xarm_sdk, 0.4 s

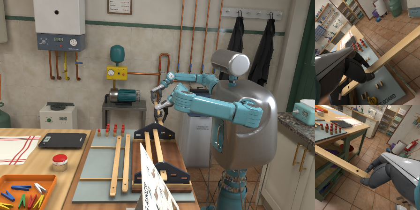R 457 -489 947, 1 34 -94, 100 0 1, 8, tips 16 31 124, 16 62 125, 6 45 63. L 459 -120 949, 0 -1 -100, -100 -1 0, 8, tips 15 -31 124, 15 -62 125, 7 -45 63. Base. Camera 626 1317 1516, -10 -95 -31, -99 8 6
right.set_servo_cartesian([456.6, -489.3, 946.8, 179.6, -20.0, 90.0])
right.set_gripper_position(68)
right.move_thumb(15.7, 30.9, 123.9)
right.move_index(16.3, 62.1, 125.4)
right.move_middle(6.3, 45.1, 62.7)
left.set_servo_cartesian([458.7, -119.9, 949.2, 179.8, -0.4, -89.6])
left.set_gripper_position(68)
left.move_thumb(15.1, -30.7, 124.1)
left.move_index(15.3, -62.0, 125.2)
left.move_middle(6.7, -44.8, 62.7)
base.move(0.0, 0.0, 0.0)

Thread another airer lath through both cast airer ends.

right.set_servo_cartesian([457.6, -480.7, 947.8, 179.7, -20.0, 90.0])
right.set_gripper_position(0)
right.move_thumb(17.8, 47.0, 118.9)
right.move_index(18.3, 45.2, 119.4)
right.move_middle(6.3, 45.2, 62.8)
left.set_servo_cartesian([458.0, -111.3, 947.4, 179.4, -0.1, -90.1])
left.set_gripper_position(0)
left.move_thumb(17.1, -44.0, 120.1)
left.move_index(17.2, -48.3, 120.5)
left.move_middle(6.6, -44.9, 62.7)
base.move(0.2, 0.0, 0.0)
